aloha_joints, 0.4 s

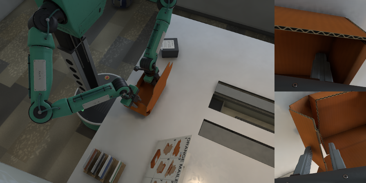R joints 41 53 -63 113 53 -67 58, 535 -224 120, 30 23 -93, 0 97 24, 34. L joints 72 11 -114 87 58 -68 90, 535 -3 16, 20 9 -97, 0 100 9, 0. Torso joints 864. Base. Camera 843 -705 1218, -27 43 -86, 87 49 -3
[1.251, 0.183, -1.986, 1.515, 1.016, -1.180, 1.562, 0.00, 0.715, 0.925, -1.098, 1.980, 0.918, -1.169, 1.005, 0.31, 0.864, 0.000, 0.000, 0.000]

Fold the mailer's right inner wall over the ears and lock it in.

[1.234, 0.177, -1.995, 1.497, 1.005, -1.165, 1.563, 0.00, 0.667, 0.841, -1.079, 2.011, 0.794, -1.104, 1.119, 0.40, 0.863, 0.000, 0.000, 0.000]
